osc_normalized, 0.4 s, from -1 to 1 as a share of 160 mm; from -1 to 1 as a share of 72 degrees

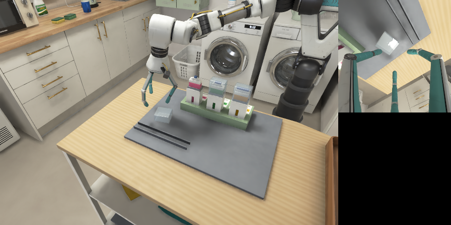R 628 -490 99, 3 -15 -99, 44 -89 15, 86, tips 0 -50 199, 42 25 199, -42 25 199. Base. Camera 1164 -42 601, -63 -45 -64, -56 83 -3

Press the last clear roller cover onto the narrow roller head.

[0.010, 0.132, -0.109, 0.064, 0.007, -0.058, 0.02, 0.000, 0.000, 0.000, 0.000, 0.000, 0.000, 0.000, 0.000, 0.000, 0.000, 0.000, 0.000]
